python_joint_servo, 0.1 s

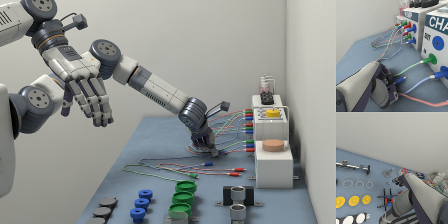R joints 124 8 -79 95 -92 101 -93, 444 77 345, 0 0 -100, 100 0 0, 96, tips 15 -12 123, 21 106 124, 4 106 125, -13 107 122, -28 104 102. L joints 40 110 -78 86 62 -58 137, 233 826 1, 25 22 -94, 65 -76 0, 5, tips 17 -32 106, 18 -61 108, 6 -43 74, -10 -40 66, -21 -39 60. Torso joints 625. Base. Camera 1240 -638 614, -61 75 -25, 78 62 -5
right.servo_j([2.171, 0.135, -1.377, 1.663, -1.598, 1.761, -1.621])
right.gripper.move(0.096)
right.move_thumb(0.015, -0.012, 0.123)
right.move_index(0.021, 0.106, 0.124)
right.move_middle(0.004, 0.106, 0.125)
right.move_ring(-0.013, 0.107, 0.122)
right.move_little(-0.028, 0.104, 0.102)
left.servo_j([0.694, 1.913, -1.359, 1.501, 1.077, -1.019, 2.394])
left.gripper.move(0.005)
left.move_thumb(0.017, -0.032, 0.106)
left.move_index(0.018, -0.061, 0.108)
left.move_middle(0.006, -0.043, 0.074)
left.move_ring(-0.010, -0.040, 0.066)
left.move_little(-0.021, -0.039, 0.060)
torso.move(0.625)
base.move(0.000, 0.000, 0.000)

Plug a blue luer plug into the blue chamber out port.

right.servo_j([2.171, 0.134, -1.378, 1.661, -1.598, 1.761, -1.622])
left.servo_j([0.692, 1.891, -1.348, 1.492, 1.075, -1.052, 2.420])
left.gripper.move(0.006)
left.move_thumb(0.018, -0.031, 0.107)
left.move_index(0.018, -0.062, 0.108)
left.move_middle(0.007, -0.044, 0.075)
